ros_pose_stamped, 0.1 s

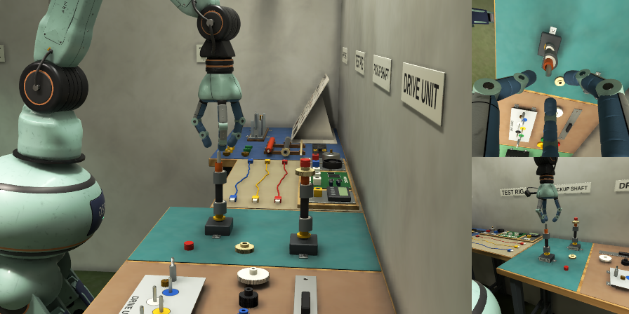R 355 -159 1010, 0 -1 -100, 89 -45 1, 41, tips 0 -29 147, 24 14 147, -25 14 147. Base. Camera 292 -1378 1230, 8 98 -20, 100 -8 0
pose: {position: {x: 0.3554, y: -0.1588, z: 1.0095}, orientation: {x: 0.852, y: 0.524, z: -0.002, w: 0.004}}
gripper: {position: 0.0411}
thumb: {thumb_x: 0.0000, thumb_y: -0.0292, thumb_z: 0.1467}
index: {index_x: 0.0242, index_y: 0.0142, index_z: 0.1468}
middle: {middle_x: -0.0245, middle_y: 0.0143, middle_z: 0.1467}
base: {forward: 0.0000, left: 0.0000, turn_left: 0.000}

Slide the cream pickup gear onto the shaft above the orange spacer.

pose: {position: {x: 0.3688, y: -0.1944, z: 1.0025}, orientation: {x: 0.852, y: 0.524, z: -0.003, w: 0.003}}
gripper: {position: 0.0476}
thumb: {thumb_x: 0.0000, thumb_y: -0.0317, thumb_z: 0.1466}
index: {index_x: 0.0273, index_y: 0.0163, index_z: 0.1468}
middle: {middle_x: -0.0280, middle_y: 0.0163, middle_z: 0.1466}
